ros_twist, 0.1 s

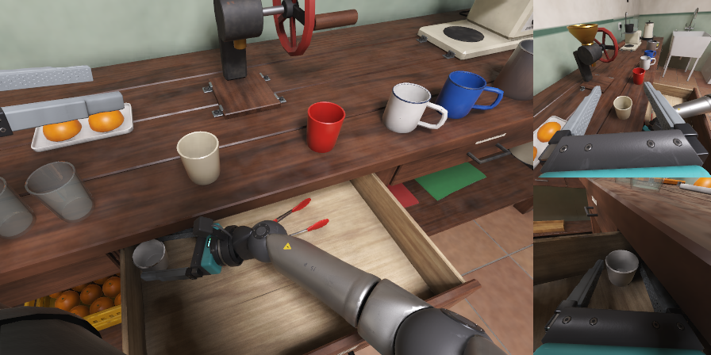R 217 327 40, -34 87 -35, 93 36 0, 68. L 264 334 370, 90 -37 -25, -37 -93 5, 80. Camera 81 33 544, 60 28 -75, 42 -91 0

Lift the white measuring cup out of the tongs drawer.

right_twist: {linear: {x: -0.011, y: 0.012, z: -0.001}, angular: {x: 0.00, y: 0.00, z: 0.00}}
right_gripper: {position: 0.068}
left_twist: {linear: {x: 0.000, y: 0.000, z: 0.000}, angular: {x: 0.00, y: 0.00, z: 0.00}}
left_gripper: {position: 0.080}
